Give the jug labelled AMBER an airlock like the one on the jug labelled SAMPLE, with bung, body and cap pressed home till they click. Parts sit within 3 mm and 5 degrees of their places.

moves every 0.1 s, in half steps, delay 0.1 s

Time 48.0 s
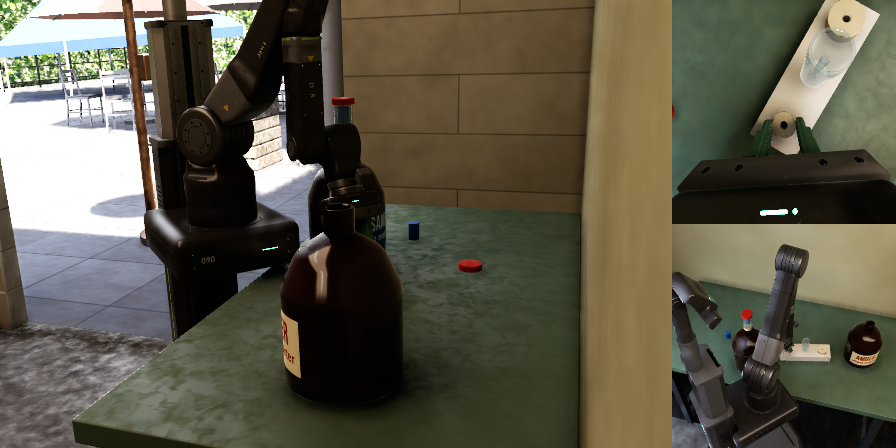C515 R510607559517594470413500451033e496461563

R497472501500500500490
R498466499500504500500
R495464497500508500500
R490462494500514500500
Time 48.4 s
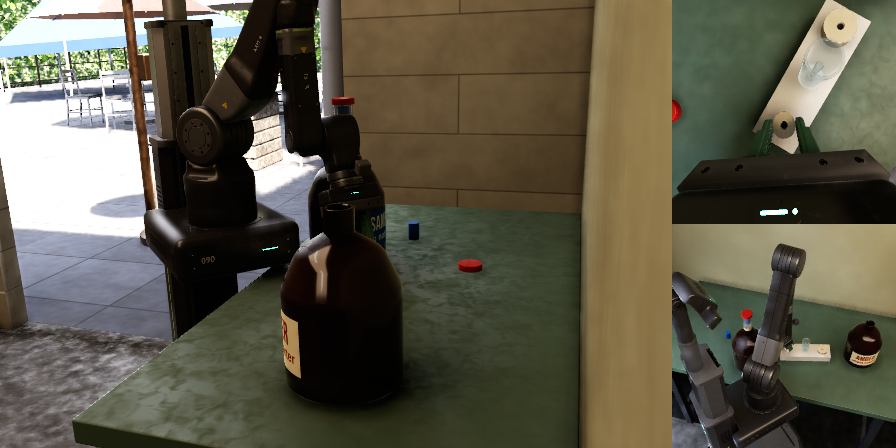C515 R510601559516594470412500452033e489455569

R483460490499522502500
R478458487497526501500
R472458484497524501500
R471456478497522501500
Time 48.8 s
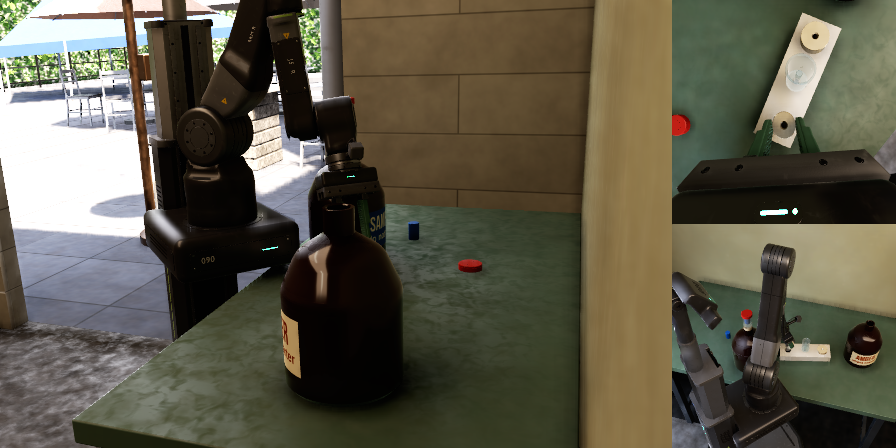C515 R506592556511594468406500467033e480448579

R471454474500520500500
R470450464500520500500
R470442452499518502500
R474436438499516502500
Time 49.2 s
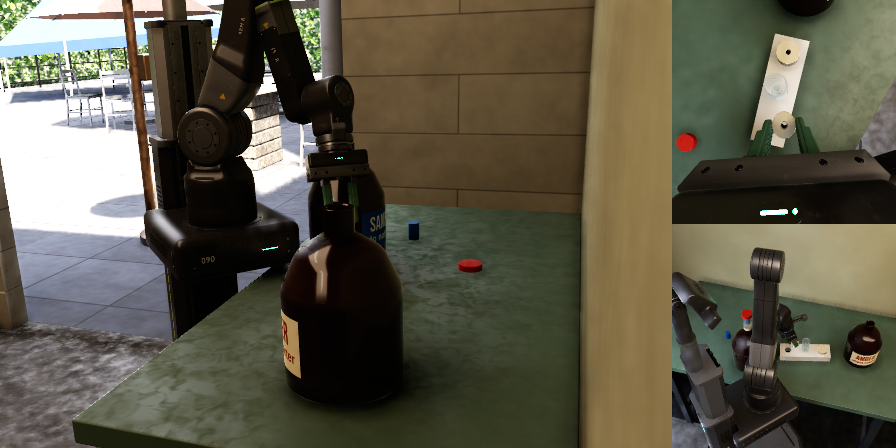C515 R500582550507594467402501481033e465442586

R476434426499514502500
R483436414499512502500
R489438408496510502500
R494440404496508502500
